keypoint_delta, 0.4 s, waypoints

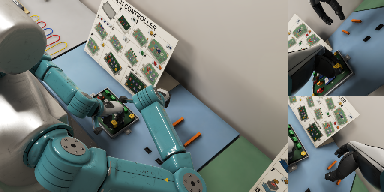R 59 991 724, 0 100 0, 49 0 87, 71, tips 15 4 124, 21 90 126, 4 89 125. L -95 1076 736, 1 100 3, -77 3 -64, 11, tips 15 -33 124, 22 -59 125, 5 -59 125. Base. Camera 1917, 1 78 63, 100 -1 0

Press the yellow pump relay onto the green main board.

R500500500498500497503500504t500500500i500500500m500500500 L499514500506499508490500494t503471488i498519492m500511495 B500500500
